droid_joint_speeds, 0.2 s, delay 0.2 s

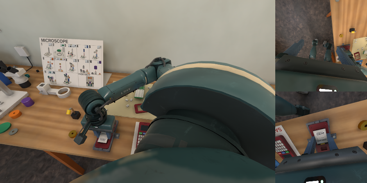R joints 57 55 -76 131 -114 90 -41, 319 -182 819, 2 2 -100, 90 43 3, 37. L joints 121 24 -98 83 -63 98 -122, 471 96 1120, 0 0 -100, 0 -100 0, 110. Torso joints 353. Base. Head -57 43. Camera 75 -70 1286, 40 -61 -68, -84 -55 0

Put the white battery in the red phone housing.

[-0.02, 0.01, -0.01, -0.01, -0.03, -0.03, -0.01, 0.72, 0.00, 0.00, 0.00, 0.00, 0.00, 0.00, 0.00, 0.00, 0.000, 0.000, 0.000, 0.00, 0.00, 0.00]
